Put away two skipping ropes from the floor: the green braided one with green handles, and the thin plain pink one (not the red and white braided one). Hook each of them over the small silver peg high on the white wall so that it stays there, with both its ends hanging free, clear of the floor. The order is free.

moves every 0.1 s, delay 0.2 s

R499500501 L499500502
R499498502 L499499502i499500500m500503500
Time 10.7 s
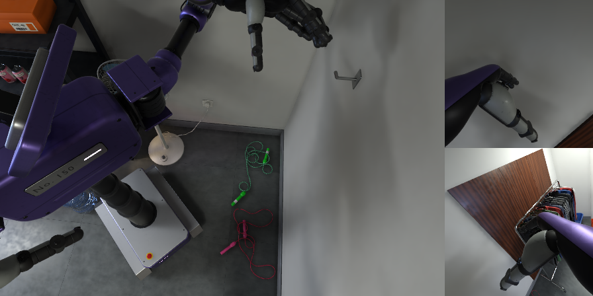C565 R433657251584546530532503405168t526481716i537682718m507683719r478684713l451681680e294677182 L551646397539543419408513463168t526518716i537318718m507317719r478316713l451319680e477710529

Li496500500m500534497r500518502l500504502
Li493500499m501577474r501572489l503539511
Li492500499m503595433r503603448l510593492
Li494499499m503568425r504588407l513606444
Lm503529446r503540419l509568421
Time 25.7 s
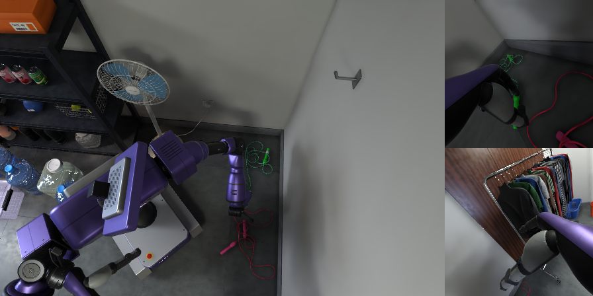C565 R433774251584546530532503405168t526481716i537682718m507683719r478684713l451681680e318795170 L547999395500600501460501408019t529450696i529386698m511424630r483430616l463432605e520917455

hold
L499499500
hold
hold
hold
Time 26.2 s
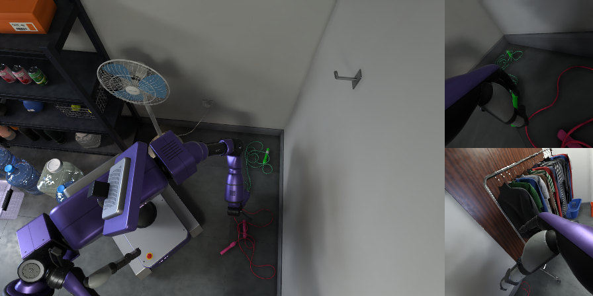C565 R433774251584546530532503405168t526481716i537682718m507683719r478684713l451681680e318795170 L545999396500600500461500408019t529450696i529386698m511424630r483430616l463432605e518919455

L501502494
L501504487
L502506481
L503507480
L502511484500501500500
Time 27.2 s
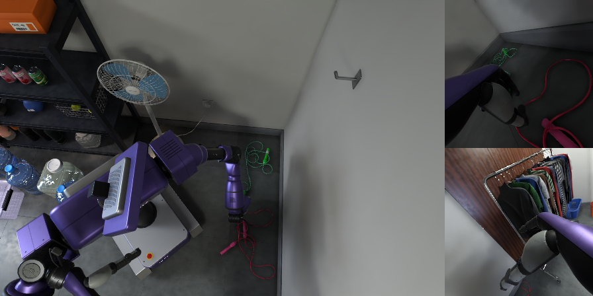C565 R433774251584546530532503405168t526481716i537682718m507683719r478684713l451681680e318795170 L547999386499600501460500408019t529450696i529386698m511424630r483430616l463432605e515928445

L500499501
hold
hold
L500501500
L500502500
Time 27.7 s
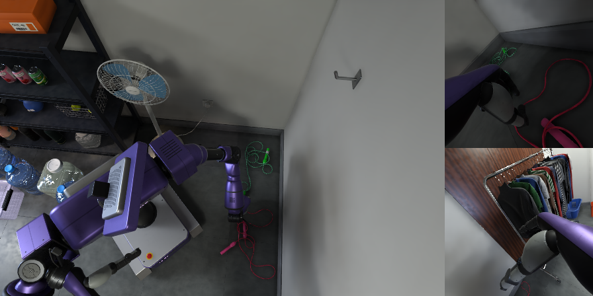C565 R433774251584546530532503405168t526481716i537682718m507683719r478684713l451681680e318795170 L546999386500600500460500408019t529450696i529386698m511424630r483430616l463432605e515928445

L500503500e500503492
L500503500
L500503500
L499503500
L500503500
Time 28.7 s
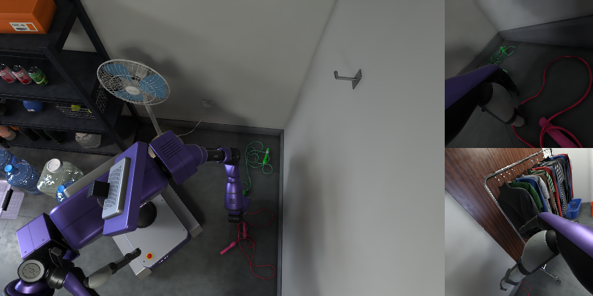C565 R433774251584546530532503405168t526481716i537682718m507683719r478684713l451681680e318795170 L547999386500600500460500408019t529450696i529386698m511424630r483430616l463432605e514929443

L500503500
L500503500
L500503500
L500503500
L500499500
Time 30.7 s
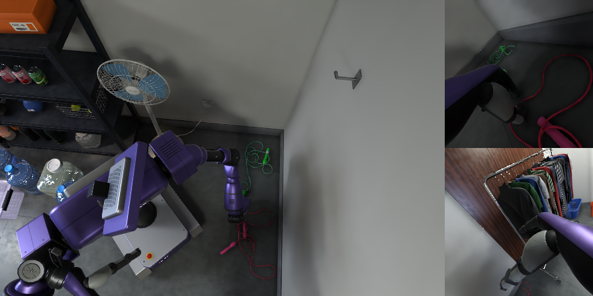C565 R433774251584546530532503405168t526481716i537682718m507683719r478684713l451681680e318795170 L547999386500600500460500408008t529443696i530393698m511424629r483430616l463432605e513930442

Lt500497500i501505500
Lt500497500i501505500
Lt500497500i501505500
Lt500497500i501505500
Lt500497500i500505500m499500501
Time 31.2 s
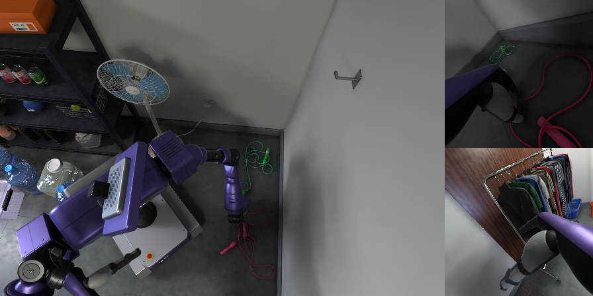C565 R433774251584546530532503405168t526481716i537682718m507683719r478684713l451681680e318795170 L547999386500600500460500408002t529439696i531398698m511424629r483430616l463432605e513930442

Lt500496500i500505500m500500501
Lt500496500i500505500
Lt500496500i500506500
Lt500496500i500506500
Lt500496500i500506500
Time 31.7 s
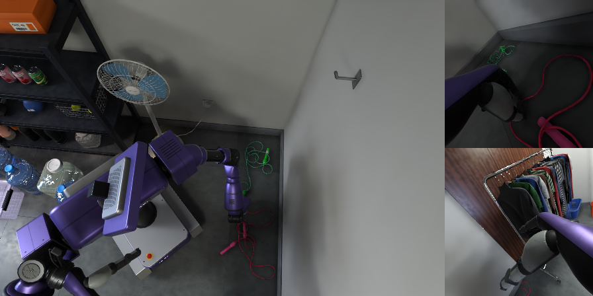C565 R433774251584546530532503405168t526481716i537682718m507683719r478684713l451681680e318795170 L547999386500600500460500408000t529434696i532405699m511424630r483430616l463432605e513930442

Lt500495500i501506499
Lt500495500
Lt500494499
Lt500498499i500502499
Lt501491495i502510494m500499497r500499497l501499497
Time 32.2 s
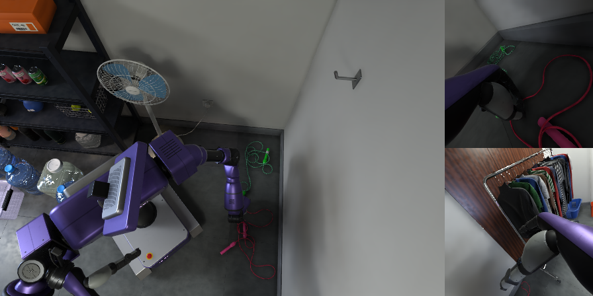C565 R433774251584546530532503405168t526481716i537682718m507683719r478684713l451681680e318795170 L547999386500600500460500408000t530429697i532408699m511424630r483430616l463432605e513930442

L500499500t502483492i503517491m500501494r500500495l501499495
L501495500t502478489i504522487m500501494r500500495
L504488501500501499500m500500494r500500495l501499496
L506480502499502499500m500500494r500500495l501499496
L508472502499502499500m500500494r499499495l501499496
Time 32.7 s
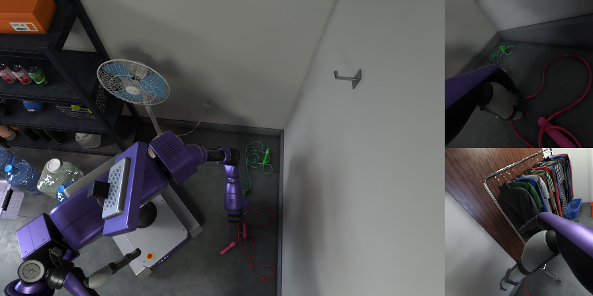C565 R433774251584546530532503405168t526481716i537682718m507683719r478684713l451681680e318795170 L547999386501600500459500409000t530429697i533409699m511425623r483430610l463431600e514929443

L511464503500502498500m500500495r499499495l500499496
L513457502500503498500m500500495r499499495l500499496e517478513
L515451503500504497500m500500495r500499495l500499496e520473514
L516446504500504497500m500499495r500499495l500499496e519470516
L516444504499504497500r500498496l500499496e518469516
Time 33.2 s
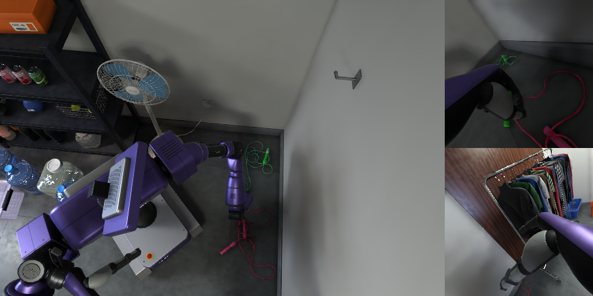C565 R433774251584546530532503405168t526481716i537682718m507683719r478684713l451681680e318795170 L553999387505600499455501411000t530429697i533409699m511424615r483429603l462429594e519921451

L516444504500504496500m500498497l500499497e517469514
L515445504500504496500m500498498r499497498e516469512
L516444504500504497500e516468510
L516446503500503497500r499497499e515469508
L515449503501503497500e514471506
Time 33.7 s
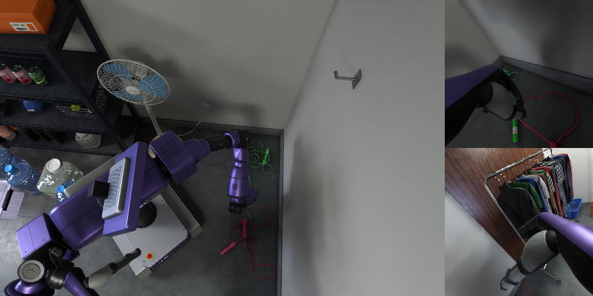C565 R433774251584545530532503405168t526481716i537682718m507683719r478684713l451681680e318795170 L562999389513599497447504415000t530429697i533409699m511422610r482426598l461427589e531896464

L513453502501503498500
L512458502501502498500
L511464502501502498500
L509469502
L506479502501501499500
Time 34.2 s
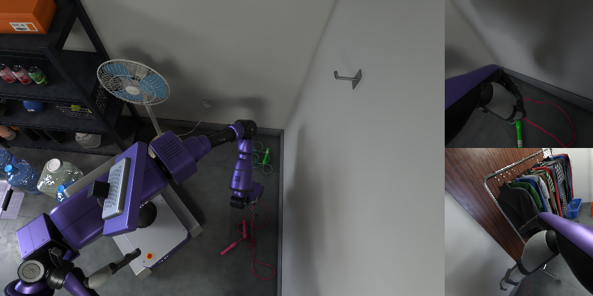C565 R433774251584545530532503405168t526481716i537682718m507683719r478684713l451681680e318795170 L569999390518598496443507418000t530429697i533409699m511421610r482425598l461427589e537879469

L503490501
hold
hold
hold
hold
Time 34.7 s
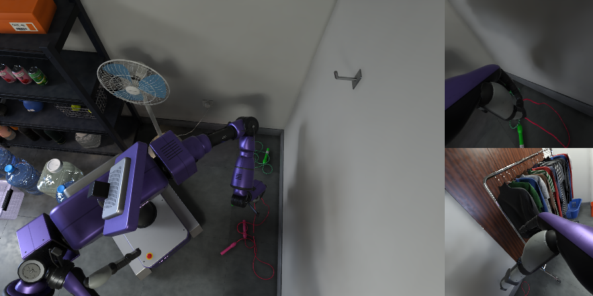C565 R433774251584546530532503405168t526481716i537682718m507683719r478684713l451681680e318795170 L571998390518598497442508419000t530429697i533409699m511421610r482425598l461427589e538875469

hold
hold
hold
L504482502500501499500
L508464502500502498500
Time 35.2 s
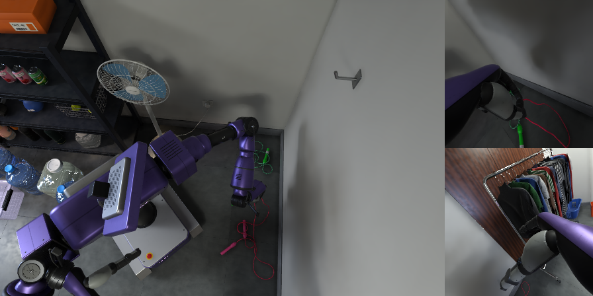C565 R433774251584546530532503405168t526481716i537682718m507683719r478684713l451681680e318795170 L571998390518598497442508419000t530429697i533409699m511421610r482425598l461427589e538875469

L513447502501503498500
L515440503502503499500
L517435503503503499500
L517432504504503499500
L516430505504504499500
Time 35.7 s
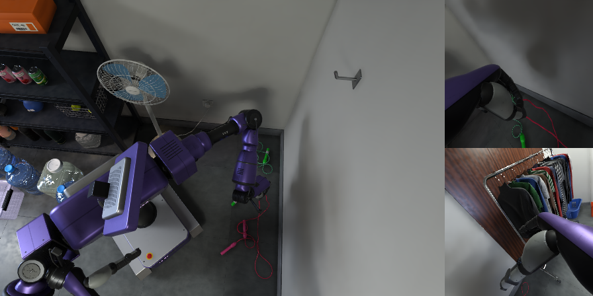C565 R433774251584546530532503405168t526481716i537682718m507683719r478684713l451681680e318795170 L578972391522597498439512422000t530429697i533409699m511421610r482424598l461427589e542852472

L516429505504504499500
L514429505505503499500e496464505
L514429504505503498500e494469505
L512429505504503498500e491470505
L510429506505503498500e490471505
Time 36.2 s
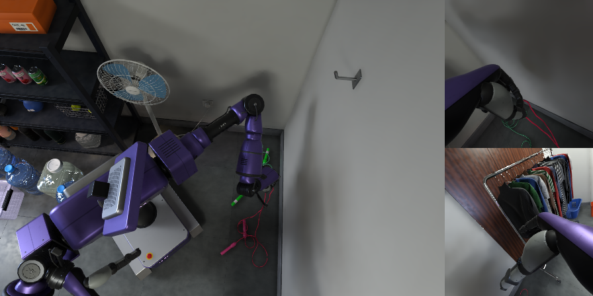C565 R433774251584545530532503405168t526481716i537682718m507683719r478684713l451681680e318795170 L586934393524597503434519427000t530429697i533409699m511421610r482424598l461427589e540819475

L509428506504503498500e487472507
L507429507504503498500e486474506
L505428507504503497500e485475506
L504427507504504497500
L502428507503504496500
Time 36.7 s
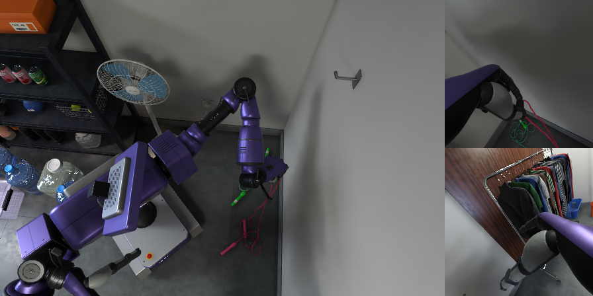C565 R433774251584546530532503405168t526481716i537682718m507683719r478684713l451681680e318796170 L589896397527596508431526432000t530429697i533409699m511421610r482424598l461427589e526794480

L501428508503504496500
L499428509503504496500
L497428509503504495500
L496428509503505494500
L495429510503505493500e476481505
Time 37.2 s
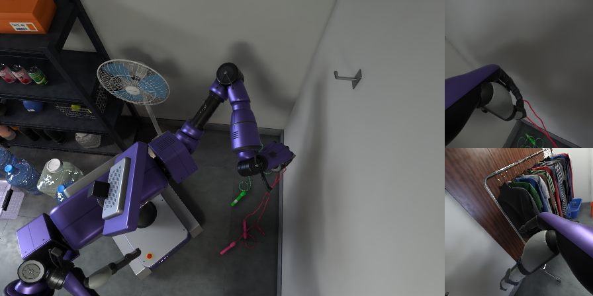C565 R433774251584546530532503405168t526481716i537682718m507683719r478684713l451681680e318796170 L590858400534594511427533440000t530429697i533409699m511421610r482424598l461427589e507779489

L495429511502505493500e475482505
L494429511502506493500
L493429512502506492500
L492431513503506491500
L492431513503507490500
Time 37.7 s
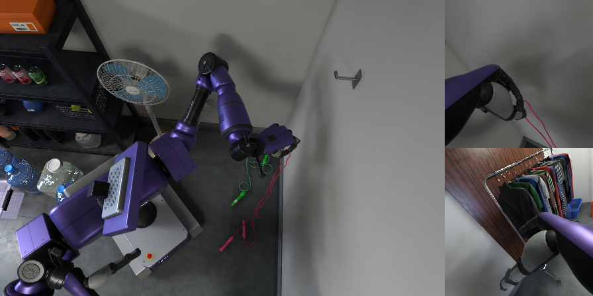C565 R433774251584546530532503405168t526481716i537682718m507683719r478684713l451681680e318796170 L588820405545589511425544450000t530429697i533409699m511421610r482424598l461427589e485773498

L492431513502507490500e479496505
L492430514502507489500e482498505
L491430514503507489500e503513506
L492431514503507489500e511517506
L494434515503507489500e504509503
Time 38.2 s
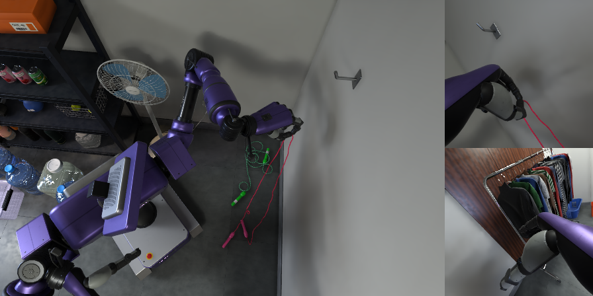C565 R433774251584545530532503405168t526481716i537682718m507683719r478684713l451681680e318796170 L584782412560580509428559463000t530429697i533409699m511421610r482424598l461427589e471777505

L494432516503508489500e497502502
L493431516503508489500e497500501
L495434517503508490500e501499499
L498438516503508490500e509501498
L499442515502507491500e527507496
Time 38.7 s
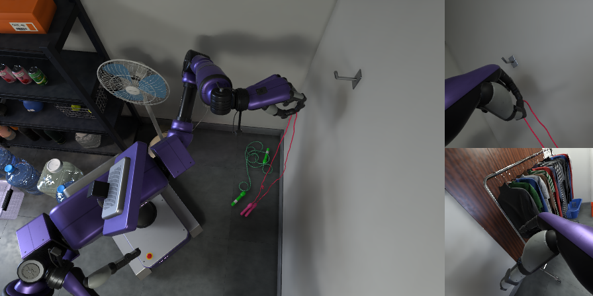C565 R433774251584546530532503405168t526481716i537682718m507683719r478684713l451681680e318795170 L581745419571570505432571479000t530429697i533409699m511421610r482424598l461427589e466782509

L500448515502506492500e530505494
L503454514502506492500e520499493
L503456513502505493500
L502457513501505494500
L503459512501505494500
